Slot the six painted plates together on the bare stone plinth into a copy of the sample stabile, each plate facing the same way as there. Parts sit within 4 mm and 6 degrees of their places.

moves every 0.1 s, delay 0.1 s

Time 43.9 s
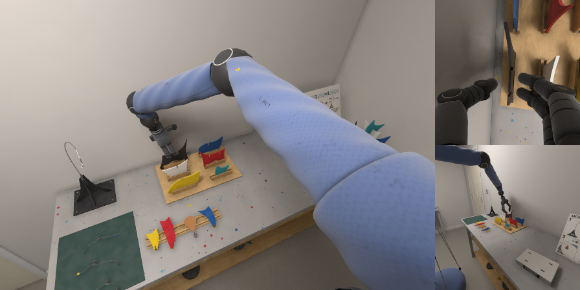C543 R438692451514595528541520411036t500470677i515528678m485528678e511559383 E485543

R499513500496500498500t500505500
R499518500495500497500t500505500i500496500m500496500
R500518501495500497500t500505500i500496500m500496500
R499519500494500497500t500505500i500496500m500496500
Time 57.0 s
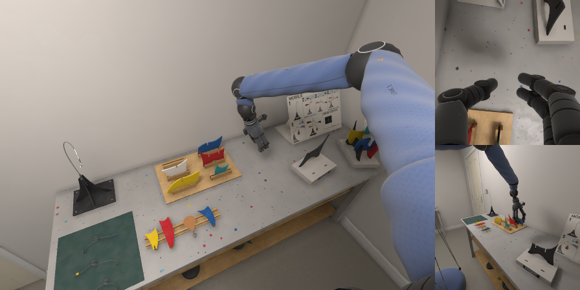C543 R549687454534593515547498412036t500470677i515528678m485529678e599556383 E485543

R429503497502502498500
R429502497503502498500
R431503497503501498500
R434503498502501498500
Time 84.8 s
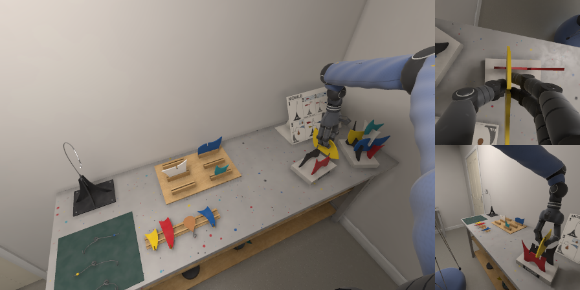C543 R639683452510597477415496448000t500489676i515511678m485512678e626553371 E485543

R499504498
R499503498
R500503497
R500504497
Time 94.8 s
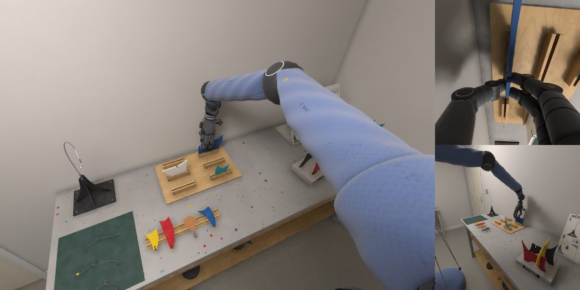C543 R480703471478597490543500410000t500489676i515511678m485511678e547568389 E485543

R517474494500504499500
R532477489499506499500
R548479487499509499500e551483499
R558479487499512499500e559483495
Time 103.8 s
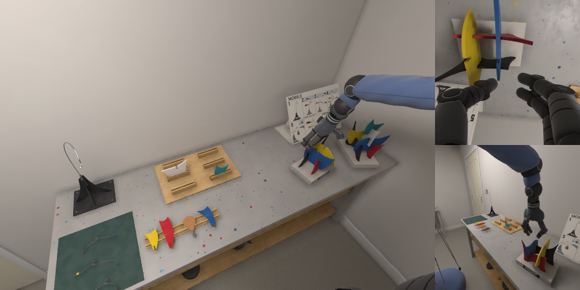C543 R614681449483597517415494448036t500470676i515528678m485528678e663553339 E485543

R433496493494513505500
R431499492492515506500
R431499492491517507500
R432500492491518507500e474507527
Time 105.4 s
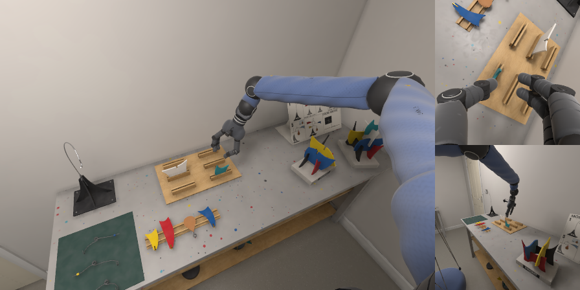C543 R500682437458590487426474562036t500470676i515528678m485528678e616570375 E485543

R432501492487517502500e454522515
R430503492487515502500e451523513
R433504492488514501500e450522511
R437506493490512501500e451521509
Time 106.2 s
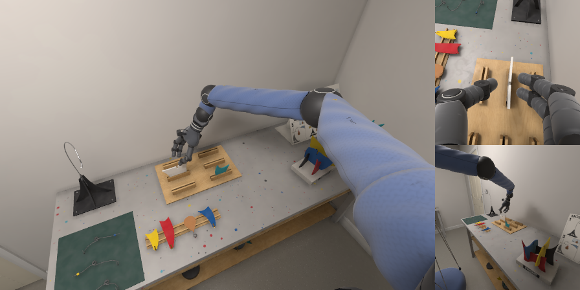C543 R451689431450583476455499589036t500470676i515528678m485528678e578587384 E485543

R493511498499502500500
R498506498
hold
hold
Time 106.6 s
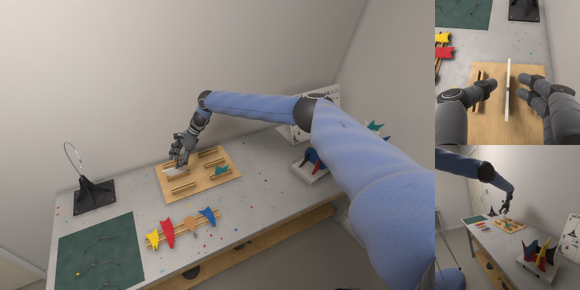C543 R448694431449582475457500590036t500470676i515528678m485528678e573591384 E485543

R500498499
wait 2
R500509499500500501500t500505500i500495500m500496500
R500521500
R500532500t500505500m500496500
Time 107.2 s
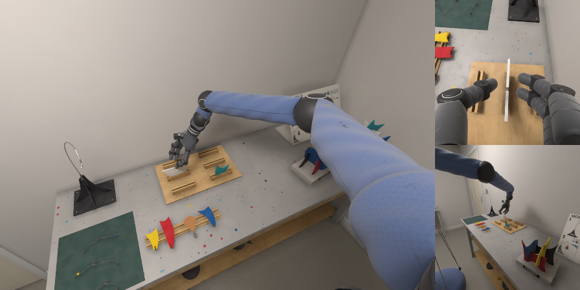C543 R448695431448582476457500590035t500471676i515527678m485528678e573592384 E485543

R499532499t500505500i500495500m500496500
R499526498501500500500t500505500i500495500m500496500e489512497
R500515498t500505500i500495500m500496500
R500505498t500505500i500495500m500496500
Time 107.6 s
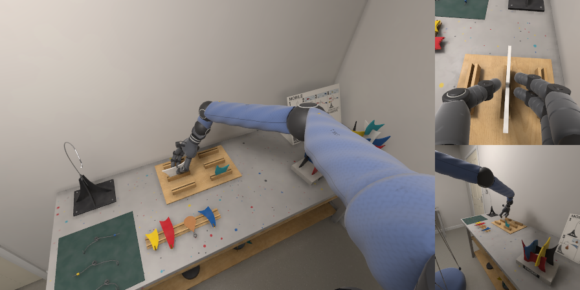C543 R448708431448582475457500590022t500478676i515521678m485523678e569598382 E485543

R500501498t500505500i500495500m500496500
Rt500505500i500495500m500496500
Rt500505500i500495500m500496500
Rt500505500i500495500m500496500
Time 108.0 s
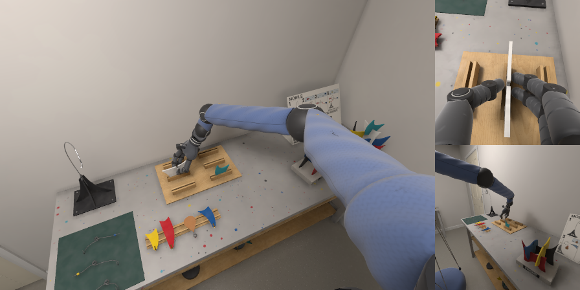C543 R448710431448582476457499590011t500484676i515515678m485518678e569599382 E485543

Rt500505500i500495500m500496500
Rt500499500i500499500m500496500
Rt500499500m500496501
Ri500500499m500496500
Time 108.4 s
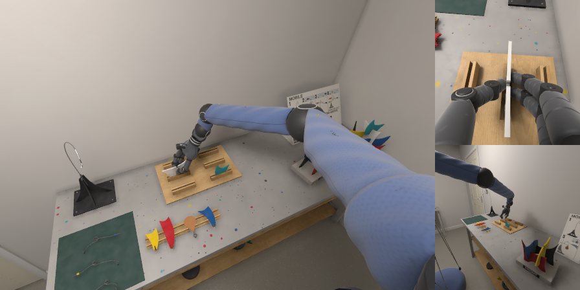C543 R448710431448582476457499590004t500487677i515513679m485514678e569599382 E485543

Rm500498500
Rt500510496i500492497m500494497
Rt500518491i500486494m500488494
Rt500524487i500481491m500482491
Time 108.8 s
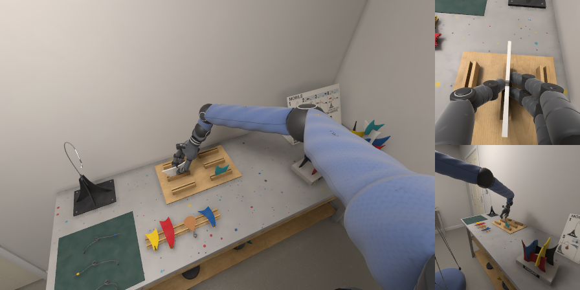C543 R448710431448582476457499590003t500486677i515512678m485512678e569599382 E485543

Rt500523488i500482492
Rt500522489
hold
hold
R499489499
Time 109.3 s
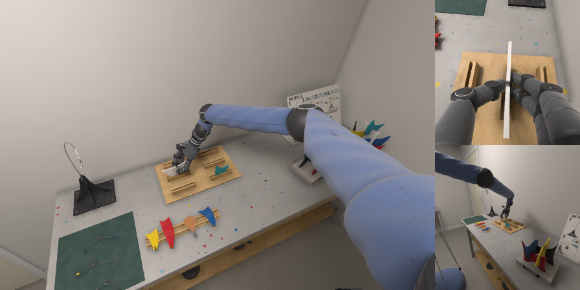C543 R448710431448582476457499590000t500488676i515511677m485511677e569599382 E485543

R499479499
R500472499
R502471499501499500500
R506468499503496500500
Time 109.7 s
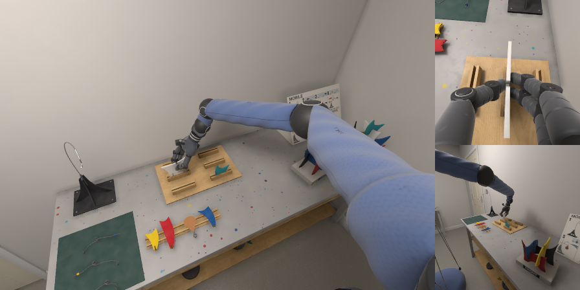C543 R448702431448582476457499590000t500488676i515511677m485511677e571596382 E485543

R513466500506492499500e511474506
R528465502509488498500e520468505
R542464503512484498500e530463503
R555468504514479497500e533461501
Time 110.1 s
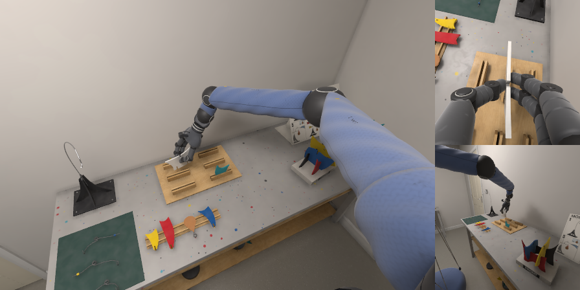C543 R457688432452585479446490583000t500488676i515511677m485511677e579586384 E485543

R560474503515476496500e532461499
R562478504516473495500
R562482504516471494500
R561485504516469492500
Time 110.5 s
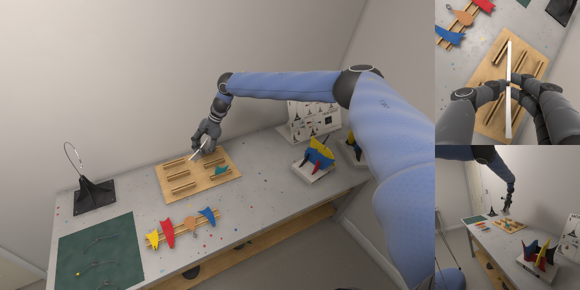C543 R482678434463592485420477555000t500488676i515511677m485511677e595569383 E485543

R560487504515468492500e520465495
R559488504514467491500e517465496
R557489503512467490500
R556490503511467489500
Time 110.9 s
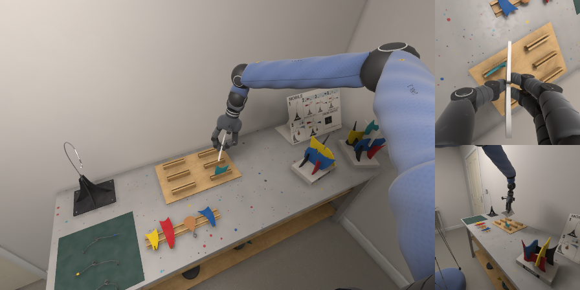C543 R508674437478597492403479508000t500488676i515511677m485511677e607555380 E485543

R556492503510467489500
R556493503509466488500e513476493
R555493504507466488500e509476494
R554493503506466487500e508478494
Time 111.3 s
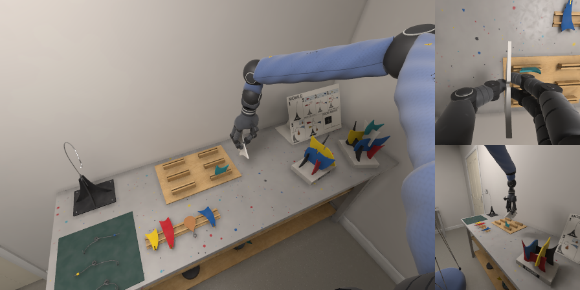C543 R531671439495600500409495459000t500488676i515511677m485511677e614544377 E485543

R555494503505466486500
R555494503503466485500
R556494504502466485500
R557495504501467484500e516499491
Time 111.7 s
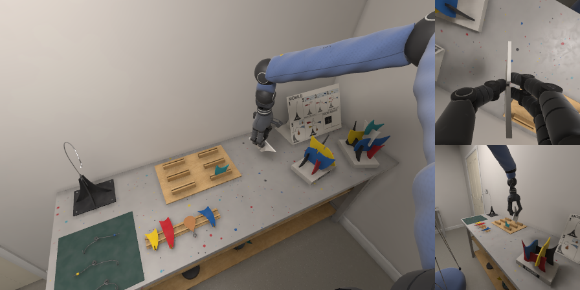C543 R555669441511599508440513421000t500488676i515511677m485511677e620535373 E485543

R558495503500468484500
R560496503498468483500
R561495504496468482500
R562495504495470482500e518504489
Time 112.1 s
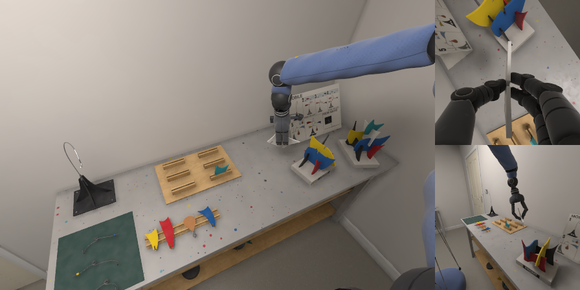C543 R581668443527595516487520403000t500488676i515511677m485511677e627533368 E485543

R563495504495472483500e523508486
R565497503495474483500
R563498503494476484500e524513484
R559499503494480486500t500521490i500481492e523514484
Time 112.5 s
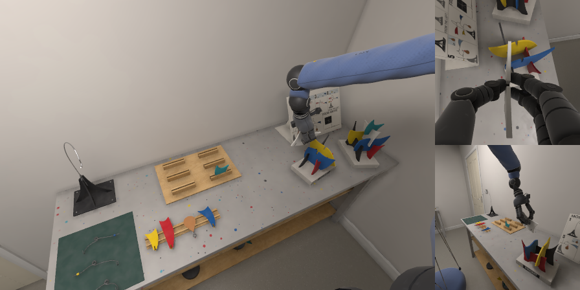C543 R608667446541588523530510405000t500488676i515511677m485511677e637534362 E485543

R552500503495484488500e522516484
R542500503497488491500e519519487
R533503501498492493500
R519506500499496496500
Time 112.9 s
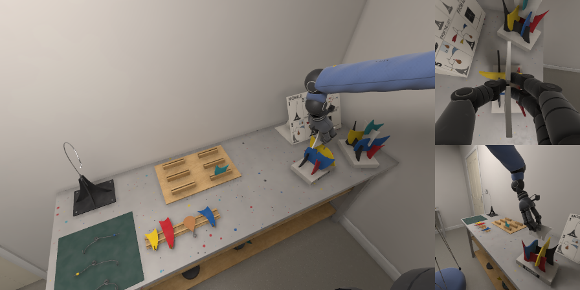C543 R628667448548584526551498414000t500488676i515510678m485511677e647539355 E485543

R508507499500498498500
R501504499
hold
hold
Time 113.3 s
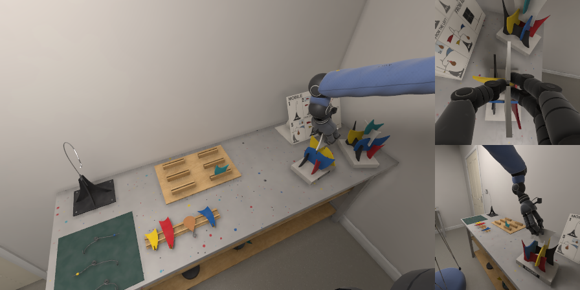C543 R632670448550582527553496415000t500488676i515510678m485511677e648541353 E485543

hold
R500499498501500499500
R500502498
R499504498502501499500e499509502
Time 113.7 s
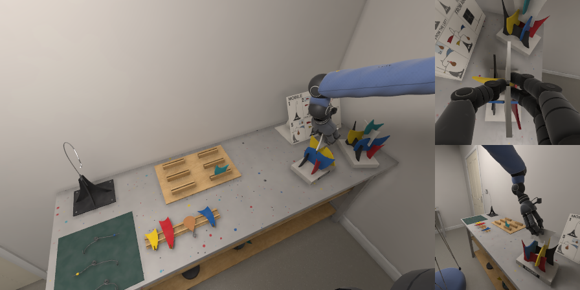C543 R632670448550582528553496415000t500488676i515510678m485511677e649541353 E485543

R499503498e500512502
R499503497e502512499
R499502498501500500500e502512500
R499503498
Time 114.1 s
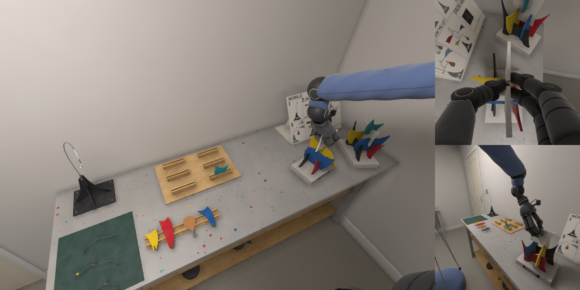C543 R632673448551581529552497415000t500488676i515510678m485511677e649545353 E485543

R499503499
R499504499
R499504498
R499504498
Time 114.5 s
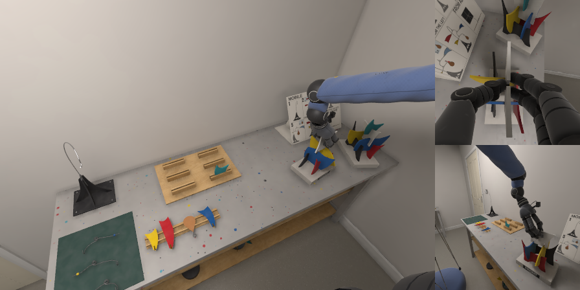C543 R632675448551581529552498415000t500488676i515510678m485511677e649547353 E485543

R499503498
R499503498
R499503499
R499504499
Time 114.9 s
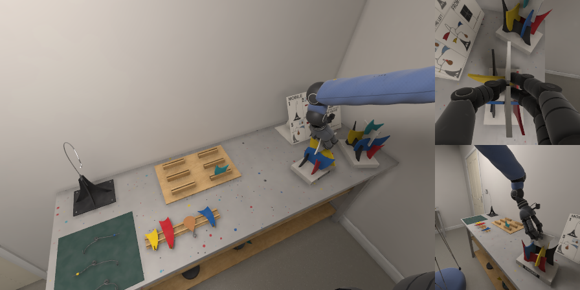C543 R632677448551581529552498415000t500488676i515510678m485511677e649548354 E485543

R499504499
R499504498
R499504498
R499504498
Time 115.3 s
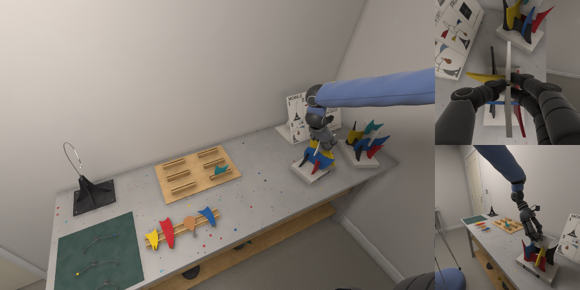C543 R632680448551581529552498415000t500488676i515510678m485511677e648549354 E485543

R500503499t500520490i500481491
R500503499
R499504498
R498504498
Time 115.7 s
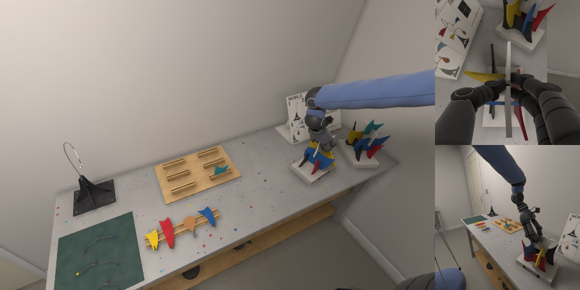C543 R632682448551581529552498415000t500488676i515510678m485511677e648550355 E485543

R499504499
R499503499
R499501498
Re499508500
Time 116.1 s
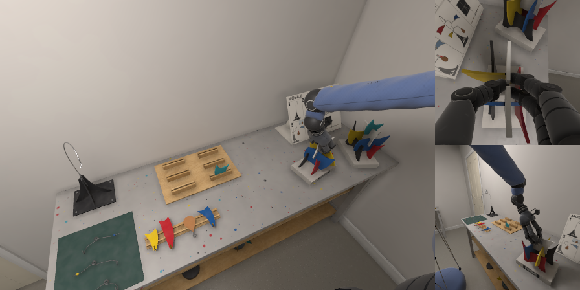C543 R632685448551581529552498415000t500488676i515510678m485511677e647551355 E485543

hold
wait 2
Rt500514494i500486494m500488495
R499498499t500504498i500496498m500496498
Rt500499500i500501500m500501500
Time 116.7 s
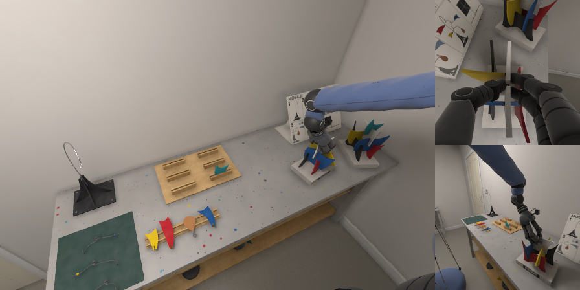C543 R632684448551581529552498415000t500488676i515510678m485511677e647552355 E485543

Rt500498500i500502500m500502500
Rt500497500i500503500m500503500
Rt500496500i500504500m500504500
hold
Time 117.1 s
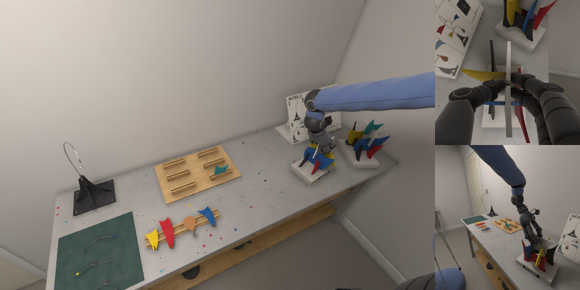C543 R632685448551581529552498415006t500485676i515513678m485514678e647552355 E485543

Ri500503500
Ri500502500
Rt500499500m500501500
R499492498t500492500i500509500m500509500
R499484498t500488500i500512500m500512500
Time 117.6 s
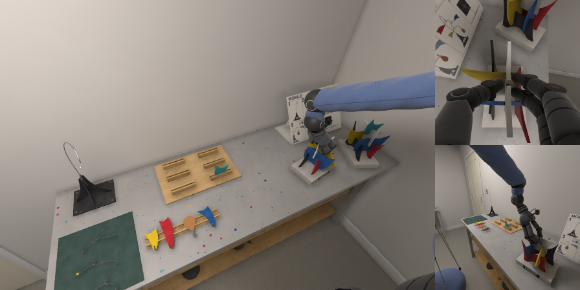C543 R632685448551581529552498415012t500482676i515517678m485516678e647552355 E485543

R499476499
R500471499
R495465499499501501500
R488460498499501502500
